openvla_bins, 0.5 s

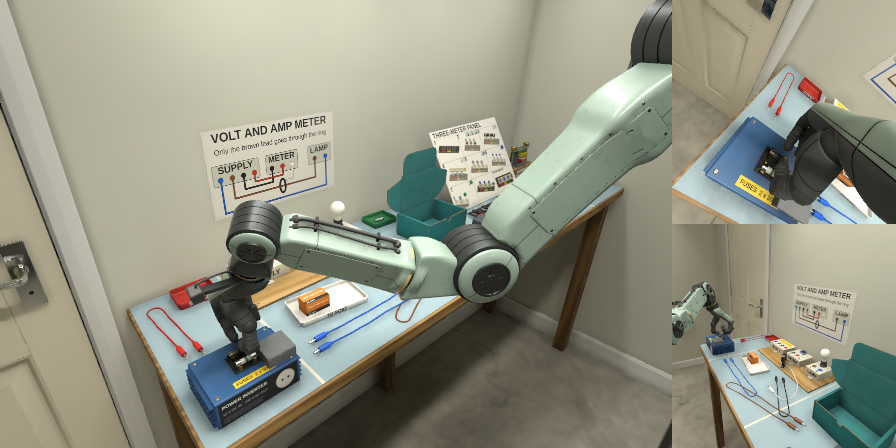R -168 216 694, 15 95 29, -61 -14 78, 10, tips 22 34 129, 24 75 131, 8 52 89, -14 48 80. Base. Camera 572, -2 -90 -43

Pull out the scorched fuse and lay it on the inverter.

128 129 128 128 128 128 14 128 128 128 128 128 128 128 128 129 128 128 129 128 128 128
